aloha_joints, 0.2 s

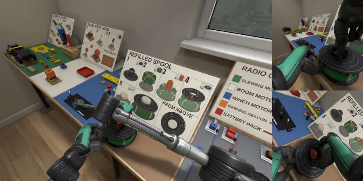R joints 51 7 -60 98 4 -104 72, 502 33 72, 1 -2 -100, 96 -27 1, 50, tips 13 11 124, 23 76 125, 6 76 125, -11 43 56, -22 42 51. L joints 0 35 -30 122 -20 -43 92, 483 109 21, 47 -47 -75, -87 -40 -29, 8, tips 15 -31 123, 15 -64 125, 6 -44 74, -10 -40 66, -22 -39 59. Torso joints 221. Base. Camera 155 -7 519, 77 -6 -63, -7 -100 1
[0.003, 0.610, -0.519, 2.133, -0.345, -0.751, 1.601, 0.08, 0.015, -0.031, 0.123, 0.015, -0.064, 0.125, 0.006, -0.044, 0.074, -0.010, -0.040, 0.066, -0.022, -0.039, 0.059, 0.897, 0.129, -1.047, 1.711, 0.069, -1.811, 1.256, 0.52, 0.013, 0.011, 0.124, 0.023, 0.076, 0.125, 0.006, 0.076, 0.125, -0.011, 0.043, 0.056, -0.022, 0.042, 0.051, 0.221, 0.000, 0.000, 0.000]

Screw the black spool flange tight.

[0.004, 0.598, -0.527, 2.113, -0.353, -0.743, 1.603, 0.22, 0.011, -0.018, 0.125, 0.014, -0.064, 0.126, 0.006, -0.044, 0.074, -0.010, -0.041, 0.066, -0.021, -0.039, 0.059, 0.903, 0.080, -1.041, 1.653, 0.032, -1.859, 1.321, 0.36, 0.027, 0.043, 0.117, 0.021, 0.064, 0.123, 0.005, 0.065, 0.122, -0.011, 0.043, 0.056, -0.021, 0.042, 0.051, 0.220, 0.000, 0.000, 0.000]
